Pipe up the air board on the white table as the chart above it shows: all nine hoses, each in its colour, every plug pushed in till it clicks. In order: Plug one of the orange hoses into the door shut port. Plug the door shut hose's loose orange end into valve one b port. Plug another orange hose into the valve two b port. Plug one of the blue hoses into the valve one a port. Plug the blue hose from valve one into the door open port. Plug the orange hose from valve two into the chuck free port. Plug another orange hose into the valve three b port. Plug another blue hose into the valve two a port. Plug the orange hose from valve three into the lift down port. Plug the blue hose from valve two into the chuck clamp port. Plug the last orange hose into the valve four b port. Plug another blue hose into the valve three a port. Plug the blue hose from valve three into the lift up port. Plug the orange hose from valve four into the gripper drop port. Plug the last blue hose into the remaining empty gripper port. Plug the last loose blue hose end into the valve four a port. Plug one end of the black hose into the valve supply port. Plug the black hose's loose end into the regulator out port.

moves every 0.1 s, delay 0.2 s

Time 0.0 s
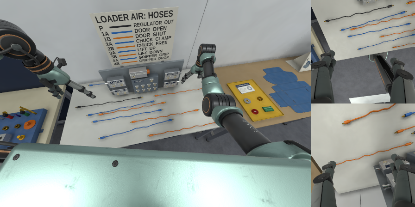C560 R569642381500600500400500506126t500425646i512574647m488574647e564592301 L413593316500600500600500494126t500575645i512426647m488426647e366522252

R501499498 L500499498
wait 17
Rt500501500i500499500m500499500 L502500497500499499500t500499500i500501500m500501500
R501498499t500509500i500491500m500491500 L510508496497494494500t500491500i500509500m500509500
Rt500512500i500488500m500488500 L519518495494487488500t500488500i500512500m500512500
R501498499t500511500i500489500m500489500 L528526495490477483500t500489500i500511500m500511500
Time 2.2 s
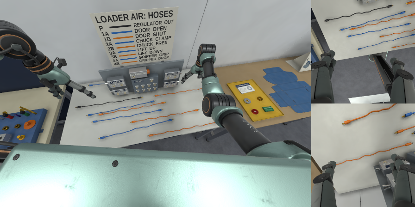C560 R569642380500600500400500506126t500426646i512573647m488573647e564592301 L413593316502600499600498495126t500574646i512427647m488427647e366523252

Rt500508499i500490499m500490499 L535531496487470479500t500491500i500511500m500511500
Rt500507500i500489500m500489500 L537535498484462477500t500493500i500511500m500511500
Rt500506500i500489500m500489500 L535536501482457477500t500494500i500511500m500511500
Rt500506500i500488500m500488500 L529537504480452480500t500494500i500511500m500511500
Rt500507500i500489497m500489497 L521537507479450483500t500494499i500511497m500511497
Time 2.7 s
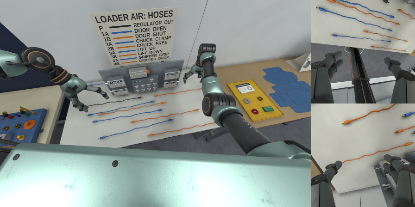C560 R569642380500600500400500506097t500441646i512555647m488555647e564592301 L430609315538592488584471547096t500559646i512445647m488445647e367523259

Rt500508500i500489493m500489493 L511537509479452488500t500493499i500511493m500511493
Rt500508500i500488487m500488487 L503537508480455491500t500492500i500512488m500512488
Rt500508497i500488486m500488486 L497532506484464495500t500491498i500512486m500512486
Rt500509494i500489490m500489490 L495525504488473497500t500491495i500511490m500511490
Rt500509490i500490495m500490495 L495514501494485499500t500491491i500511495m500511495
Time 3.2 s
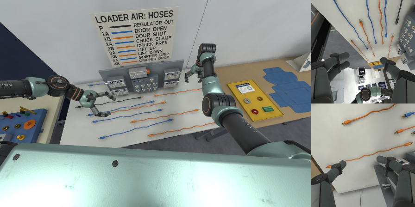C560 R569642380500600500400500506067t500452646i512536638m488536638e564592301 L438629320565576502512487598068t500549645i512463638m488463638e367531267

Rt500511488i500490499m500490499 L498503499498494500500t500490488i500510498m500510498
Rt500511489i500495500m500495500 L501498498t500489489i500506500m500506500
Rt500509493i500495500m500495500 Lt500490493i500505500m500505500
Rt500507497i500496500m500496500 L501498497t500493496i500504500m500504500
Rt500506499 Lt500494499
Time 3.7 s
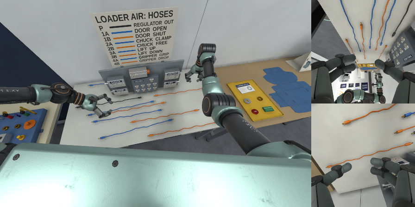C560 R569642380500600500400500506038t500468631i512523631m488523631e564592301 L436634321565575508492496600038t500532632i512477631m488477631e367534268

Rt500505500 Lt500495500
Rt500503500i500500499m500500499 Lt500497500
Rt500506498i500497498m500497498 Lt500494497i500503498m500503498
R501499498t500503500i500499500m500499500 Lt500497500i500501500m500501500
R501498497t500504498i500497499m500497499 Lt500496499i500504499m500504499
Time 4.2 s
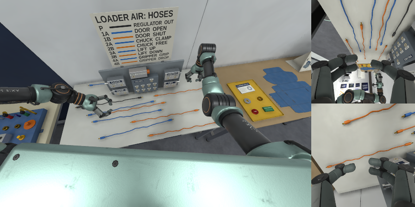C560 R569642380500600500400500506027t500475629i512519630m488519630e564592301 L436634321565576508492496600027t500524630i512481631m488481631e367534268

Rt500501501i500501501m500501501 Lt500500501i500499501m500499501
Rt500503499i500498499m500498499 Lt500499501
Rt500501501i500502501m500502501
Ri500501501m500501501
hold
L500498499
L500499502501497499500
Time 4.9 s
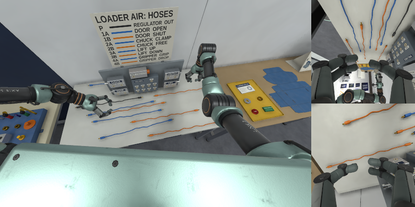C560 R569642380500600500400500506021t500480629i512518630m488518630e564593301 L436634321565576508492496600022t500521630i512481631m488481631e367534268

L499500506503493498500
R501499498 L497501511505488497500
L495502515506484495500
L492503518506480494500
L487505521507476494500
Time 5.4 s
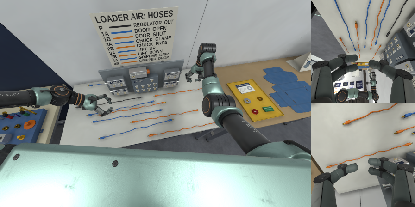C560 R569642380500600500400500506021t500480629i512519631m488519631e564593301 L435635325566573520480492598022t500520630i512481631m488481631e365537265

L483505523507473494500
L477506522507470493500
L472508519506469493500
L467510514505467493500
L465512509504467493500
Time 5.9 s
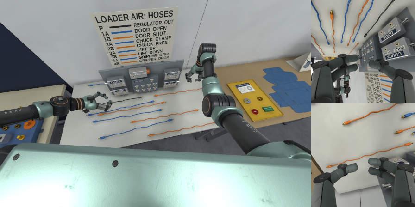C560 R569642380500600500400500506021t500480629i512519631m488519631e564593301 L426638339556561556438487577022t500520630i512481631m488481631e362551253

L463514503503467494500
L463515498501468494500
L465516492500470495500
L470516488500474496500
L474516486499477497500
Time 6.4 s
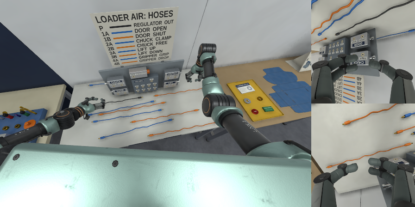C560 R569642380500600500400500506021t500480629i512519631m488519631e564593301 L407646343522553582405494530022t500520630i512481631m488481631e364569237

L480513487499482497500
L484510488499485498500
L490506491499490499500
L495503494499495499500
hold
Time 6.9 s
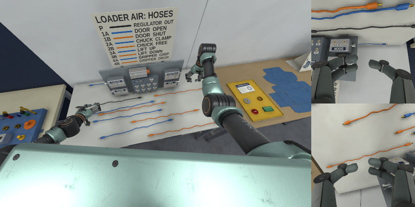C560 R569642380500600500400500506021t500480629i512519631m488519631e564593301 L394654338495554584400499495022t500520630i512481631m488481631e370580226

hold
hold
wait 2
L502497497
L502496497
hold
